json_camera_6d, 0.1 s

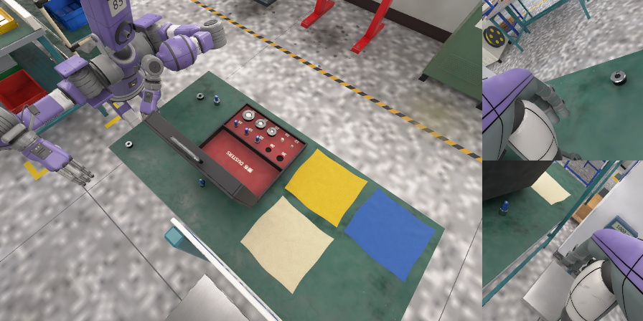R -535 24 749, 1 45 89, 86 46 -24, 96, tips 15 -12 123, 21 106 124, 4 106 125, -13 107 122. L -373 -183 993, 1 44 90, 29 -86 42, 47, tips 15 -16 125, 23 -77 126, 6 -77 125, -10 -40 66. Base. Camera 919, -1 -45 -89
{"right": {"position": [-0.535, 0.024, 0.749], "rotation": [0.515, -0.768, 0.380, 0.857, 0.458, -0.237], "gripper": 0.096, "thumb": [0.015, -0.012, 0.123], "index": [0.021, 0.106, 0.124], "middle": [0.004, 0.106, 0.125], "ring": [-0.013, 0.107, 0.122]}, "left": {"position": [-0.373, -0.183, 0.993], "rotation": [-0.958, -0.250, 0.138, 0.285, -0.860, 0.423], "gripper": 0.047, "thumb": [0.015, -0.016, 0.125], "index": [0.023, -0.077, 0.126], "middle": [0.006, -0.077, 0.125], "ring": [-0.010, -0.040, 0.066]}, "base": [0.000, 0.000, 0.000]}

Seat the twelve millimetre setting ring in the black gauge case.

{"right": {"position": [-0.534, 0.024, 0.749], "rotation": [0.515, -0.768, 0.380, 0.857, 0.457, -0.237], "gripper": 0.096, "thumb": [0.015, -0.012, 0.123], "index": [0.021, 0.106, 0.124], "middle": [0.004, 0.106, 0.125], "ring": [-0.013, 0.107, 0.122]}, "left": {"position": [-0.413, -0.164, 0.988], "rotation": [-0.945, -0.286, 0.158, 0.327, -0.844, 0.425], "gripper": 0.047, "thumb": [0.016, -0.016, 0.125], "index": [0.023, -0.077, 0.126], "middle": [0.006, -0.078, 0.125], "ring": [-0.010, -0.040, 0.066]}, "base": [0.000, 0.000, 0.000]}
